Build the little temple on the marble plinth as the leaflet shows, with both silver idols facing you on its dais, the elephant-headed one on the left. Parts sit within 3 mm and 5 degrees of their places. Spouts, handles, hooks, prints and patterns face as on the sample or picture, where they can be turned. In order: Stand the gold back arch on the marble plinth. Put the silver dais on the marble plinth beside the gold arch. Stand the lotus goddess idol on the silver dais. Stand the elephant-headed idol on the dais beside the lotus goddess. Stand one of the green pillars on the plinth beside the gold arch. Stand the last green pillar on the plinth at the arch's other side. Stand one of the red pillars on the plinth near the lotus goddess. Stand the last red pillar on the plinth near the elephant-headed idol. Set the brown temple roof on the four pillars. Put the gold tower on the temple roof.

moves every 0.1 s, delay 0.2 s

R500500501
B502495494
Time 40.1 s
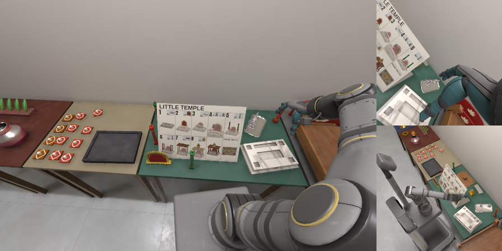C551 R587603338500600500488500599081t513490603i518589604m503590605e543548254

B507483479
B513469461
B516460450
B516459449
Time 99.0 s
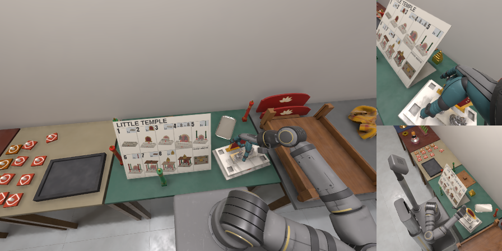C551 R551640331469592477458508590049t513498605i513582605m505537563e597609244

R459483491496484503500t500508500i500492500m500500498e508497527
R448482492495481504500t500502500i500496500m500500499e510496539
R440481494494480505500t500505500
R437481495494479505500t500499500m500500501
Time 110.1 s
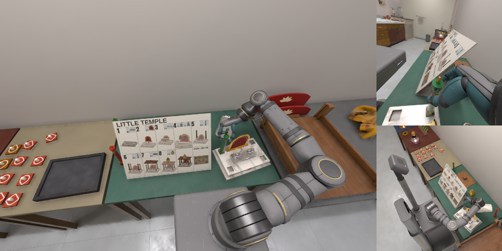C551 R541640345488584447402498519024t514514605i513563606m506537557e595608293

Rm500499504
hold
hold
R500497500
R500492500
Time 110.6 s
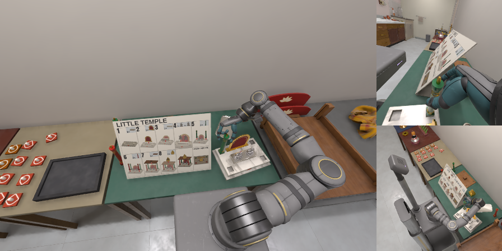C551 R541640345488584447402498519025t513513605i513565606m506536562e595608293

R500484500e499495502
R500475501e499493501
R500472501
R500475500
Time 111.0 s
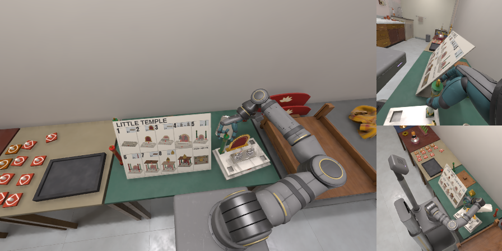C551 R541636345489584447402498519025t513513605i513565606m506536562e595607293

R500482500
hold
hold
hold
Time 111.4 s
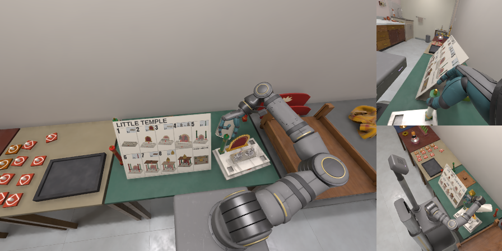C551 R541630345488584447402498519025t513513605i513565606m506536562e595604293

hold
hold
R500495500e500496501
R500488500e500488501
R499478500e500478501
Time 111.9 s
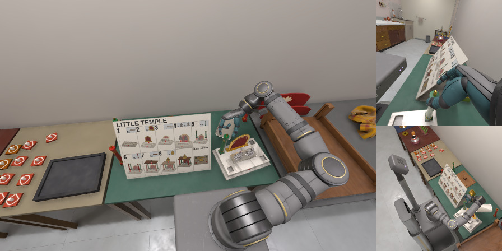C551 R541629345488584447402498519025t513513605i513565606m506536562e595604294

R499470500e500470500
R500465500e499467501
R500466500e499469501
R500470500e500472500
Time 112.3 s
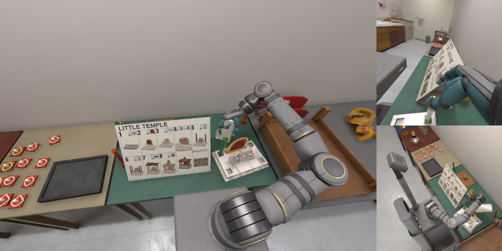C551 R540626343489584447402498518025t513513605i513565606m506536562e594601292

R500472501e500473501
R500477501e500474501
R500484501
R500492500
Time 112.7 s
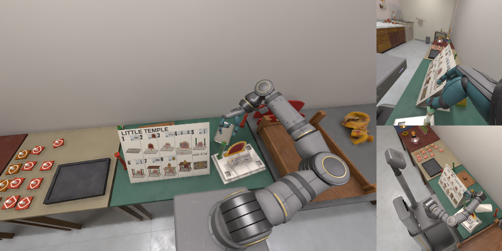C551 R541625346489584447402498518025t513513605i513565606m506536562e595600296

hold
hold
hold
hold
B500505500
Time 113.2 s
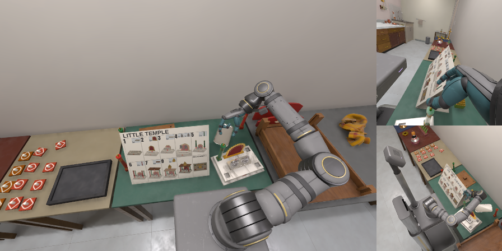C551 R542629344488584447402498519025t513513605i513565606m506536562e595604293

B501517500
R498500500500500499500 B501532500
B502545500
B502553500
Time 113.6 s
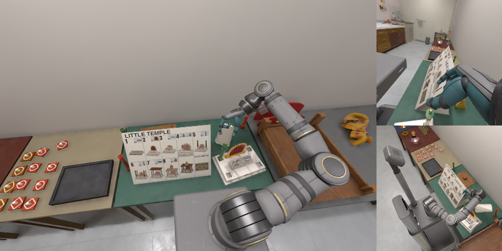C551 R538625346489584447402498518025t513513605i513565606m506536562e592600295

B503557500
B503557500
B502552499
B501543499
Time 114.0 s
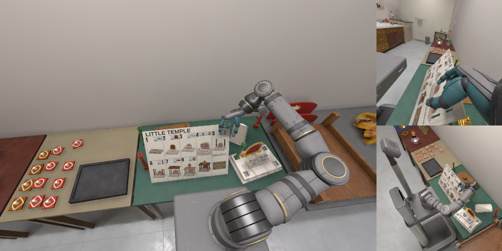C551 R534629345489584447402499519025t513513605i513565606m506536562e588604294

B501531500
B501516500
hold
hold
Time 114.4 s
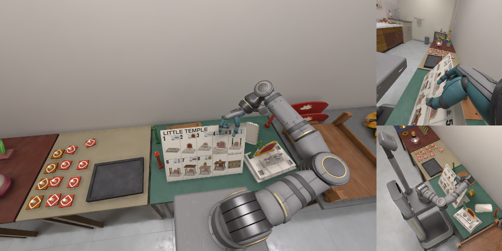C551 R541633343490584447402499518025t513513605i513565606m506536562e596607292

hold
hold
hold
hold
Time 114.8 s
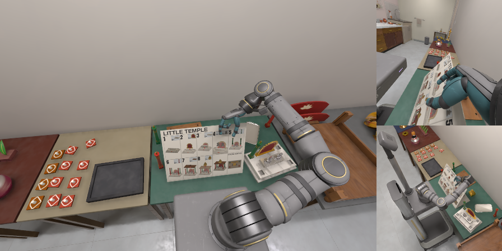C551 R542633343489584447402499518025t513513605i513565606m506536562e596607292

hold
Re499488498
Re496470496
Re492455494
Re486446495
Re480444496
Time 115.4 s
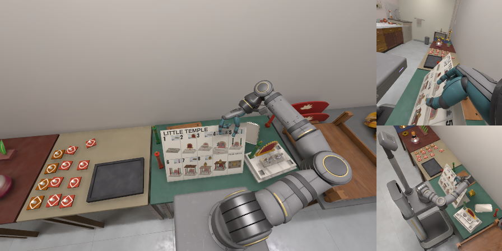C551 R542633343490584447402499518025t513513605i513565606m506536562e595600291

Re475445498
Re470449501
Re467453503
Re464458505
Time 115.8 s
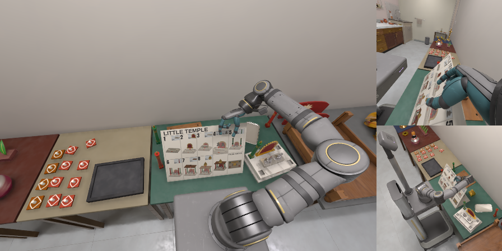C551 R542633343490584446402499518025t513513605i513565606m506536562e588583290

Re462463506
Re460468508
Re460473509
Re461477509
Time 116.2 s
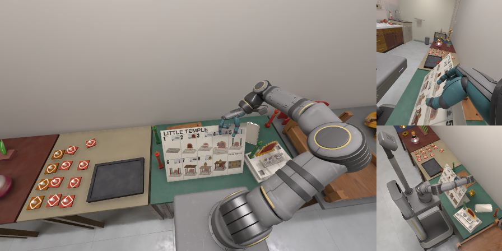C551 R542633343489584446402499518025t513513605i513565606m506536562e577570292

Re463482510
Re465485510
Re472490508
hold
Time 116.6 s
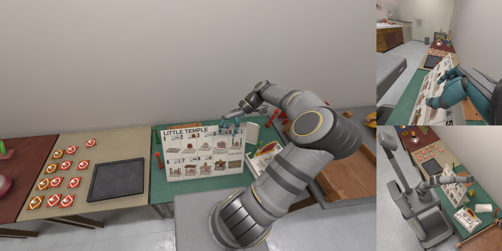C551 R542633343489584447402499518025t513513605i513565606m506536562e564564295

hold
hold
hold
hold
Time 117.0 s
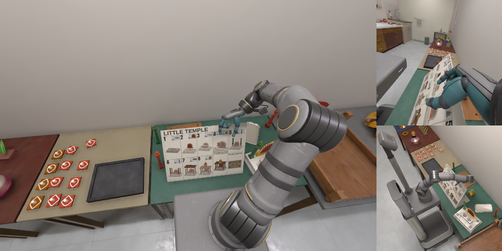C551 R542633343489584447402499518025t513513605i513565606m506536562e560562296

R495498503t500499500i500502500
R488496507500501500500t500495500i500506500
R474493514500503500500
R461491521501504500500
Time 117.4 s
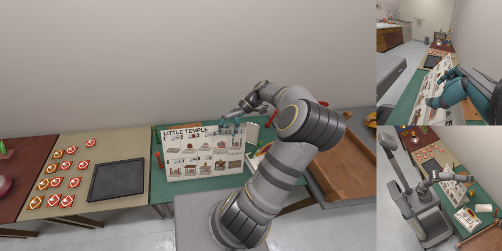C551 R541632344489584447402499518028t513511605i513567606m506536562e560562297

R449490527500505501500
R441491531500506502500
R436493533500507503500
R434497533500508502500
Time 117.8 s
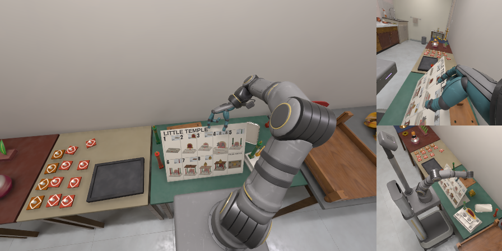C551 R526630351486584447403499523033t513508605i513571606m506536562e557563300

R433504531500508502500
R432510529499508502500
R432518525499508501500
R433525521499509500500
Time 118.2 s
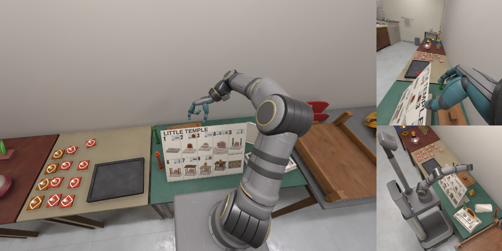C551 R505630361481583448405497531033t513508605i513571606m506536562e552567307

R433529518499510499500
R433531517499510499500
R433532516499510499500
R435533516499511499500
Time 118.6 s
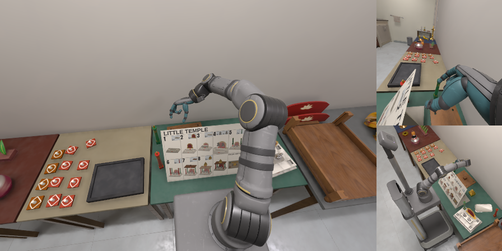C551 R483638368476583449408498540033t513508605i513571606m506536562e544574315

R439532515499510499500
R446530513499509500500
R459525510500507500500
R472520507500505500500
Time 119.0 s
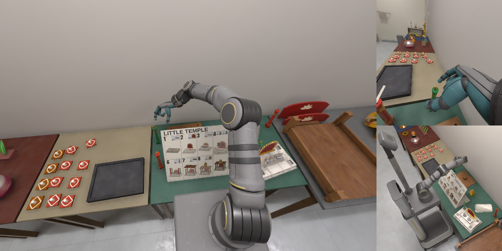C551 R462645374472582450413500549033t513508605i513571606m506536562e534579323

R485512504
hold
hold
hold
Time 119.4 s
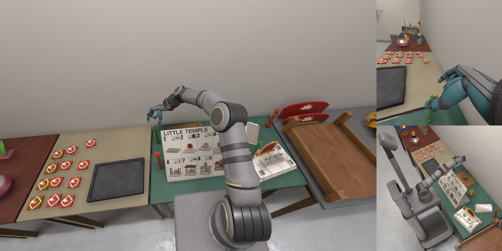C551 R455650376470582451415500553033t513508605i513571606m506536562e529583325

hold
hold
hold
R502499499
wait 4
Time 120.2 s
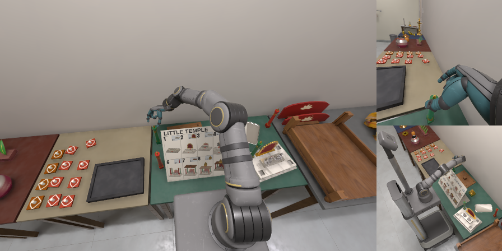C551 R455650376470582451415500553033t513508605i513571606m506536562e530583325

R501503500t500503500i500496500
R501508500
R501517500i500496500
R501525500t500503500i500495500
R501531500t500503500i500495500
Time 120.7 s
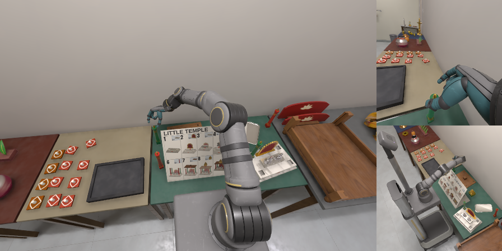C551 R455652376470582451415500553029t513510605i513567606m506536562e530584325

R501532500t500504500i500495500
R501527500t500504500i500494500
R500520500t500504500i500494500
R500511500t500505500i500494500
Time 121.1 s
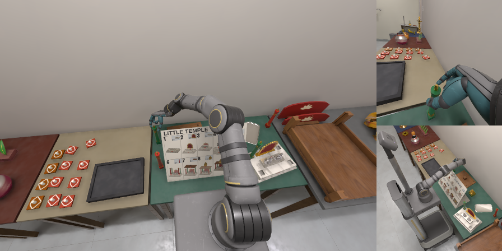C551 R455662376470582451415500553022t513514605i513561606m506536562e529590327

R500505500t500506500i500494500
Rt500506500i500494500
Rt499506500i500494500
Rt499506500i500494500
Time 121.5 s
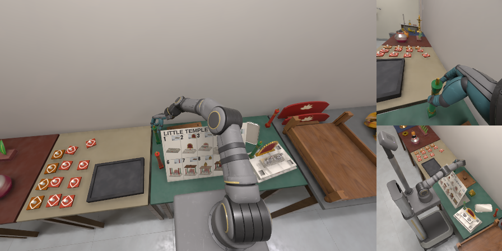C551 R455665376470582451415500553012t513520605i513554606m506536562e529591328

Rt500506500i501493500
Rt500503499i500496499
Rt500506498i501493498
R501499500t501511497i502490496m500500498
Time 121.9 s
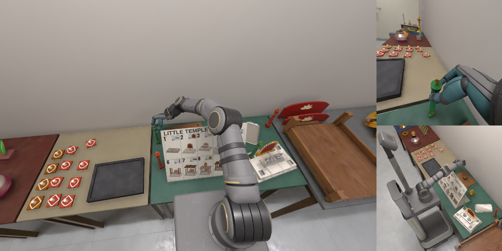C551 R455665376470582451415500553007t513524605i513550607m506536562e529591328

R501498500t501513496i502488495m500500497
R501495500
R501493500i502489496m500500497
R501490500m500500497
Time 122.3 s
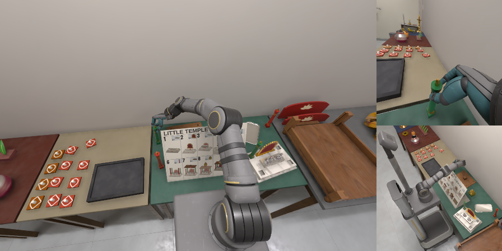C551 R455665376470582451415500553005t512525605i513549605m506536560e529591328

R501488500
R501490500m500500497
hold
hold
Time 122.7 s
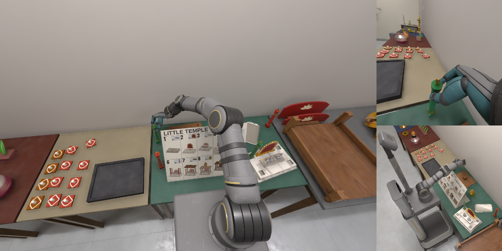C551 R455662376470582451415500553005t512525604i514549606m506536557e529589327

Rt502512497m500500498
hold
hold
R503494501501501500500m500501499
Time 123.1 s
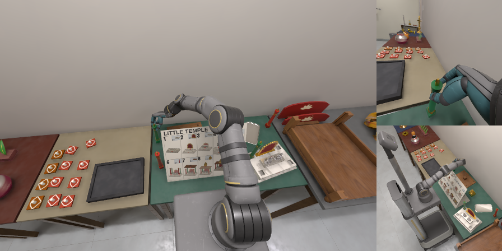C551 R455661376470582451415500553005t512525605i514549606m506536554e529589327

R507488503501502499500
R517477507501505496500
R527468511502508494500
R539460514502511492500
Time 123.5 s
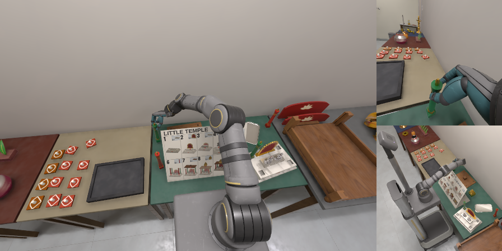C551 R457658376470583453416501555006t513525605i514549606m506537553e530586326

R547456515502513491500
R554455514502514491500
R558456512502515492500
R561459508501515494500
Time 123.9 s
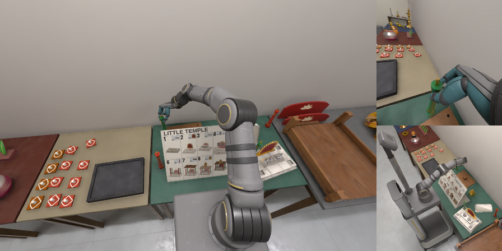C551 R470645381472586459425507566006t513525605i514549606m506537553e535574320

R564463505500516496500
R567467501500516499500
R569471498500516501500t503512497
R571476496499515503500
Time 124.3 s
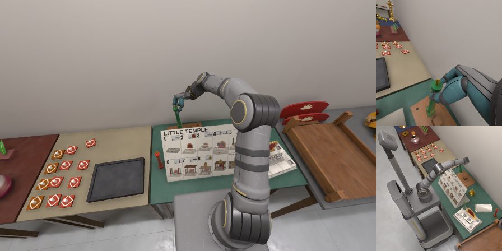C551 R490633384469588465438509578006t513525605i514549606m506537553e541563310

R572481494499515505500
R573487493498515507500
R574491492498516509500
R574495492499516510500
